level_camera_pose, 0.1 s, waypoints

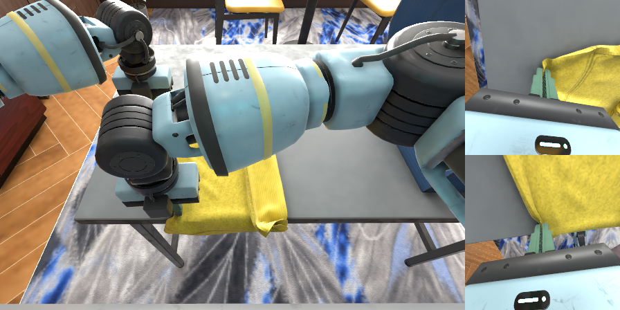R -107 401 163, 0 100 1, 100 -1 6, 3. L -190 401 412, -1 100 -1, 100 1 6, 3. Base. Head 0 54. Camera 415, 0 81 58, 100 0 0
R473600291500600501600499506003 L452600353499600499600501506003 B500500500 E500500

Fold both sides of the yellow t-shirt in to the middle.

R474599291501600501600499506003 L453597353499600499600501505002 E500499
